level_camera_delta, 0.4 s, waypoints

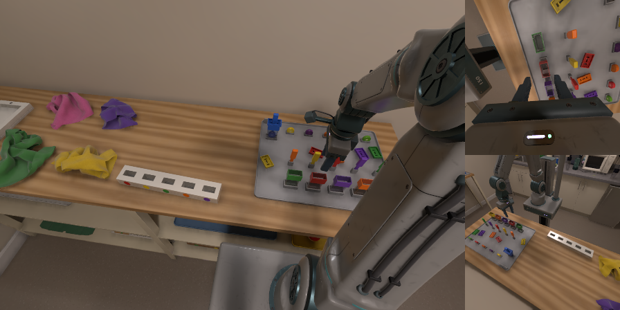R 281 530 390, 0 100 0, 29 0 96, 48. Base. Camera 1573, 0 79 61, 100 0 0

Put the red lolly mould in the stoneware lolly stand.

R514538498500485500500 B500500500
